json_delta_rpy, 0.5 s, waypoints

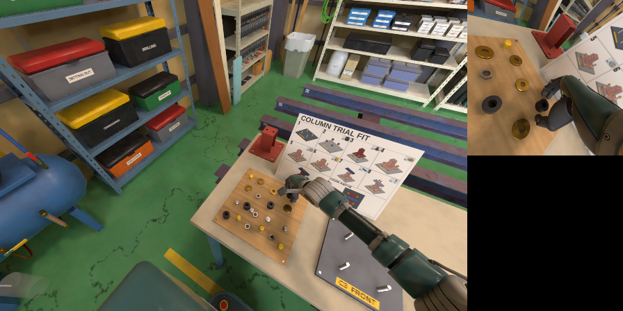R 573 36 886, 0 0 -100, 85 53 0, 44, tips 15 17 124, 24 76 125, 6 77 125, -10 40 66, -21 39 59. Base. Head 32 48. Camera 121 39 1559, 57 35 -75, 52 -85 0

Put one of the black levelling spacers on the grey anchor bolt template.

{"arm": {"position": {"x": -0.1, "y": 0.3, "z": -3.5}, "rotation": {"roll": -0.2, "pitch": 0.5, "yaw": 0.5}, "grip": 0.44, "thumb": {"thumb_x": 0.1, "thumb_y": 2.5, "thumb_z": 0.0}, "index": {"index_x": 0.0, "index_y": -2.4, "index_z": 0.0}, "middle": {"middle_x": 0.0, "middle_y": -2.5, "middle_z": 0.0}, "ring": {"ring_x": -0.1, "ring_y": 0.2, "ring_z": 0.6}, "little": {"little_x": 0.1, "little_y": 0.5, "little_z": 0.4}}, "base": {"forward": 0.3, "left": -0.7, "turn_left": 0.0}}
